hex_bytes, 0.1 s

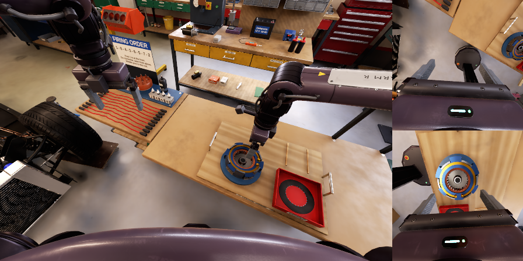R 223 478 312, 0 100 0, 42 0 91, 110. L -228 290 326, 0 100 0, 100 0 -3, 110. Base. Camera 695, 0 78 62, 100 0 0

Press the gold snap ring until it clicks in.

done
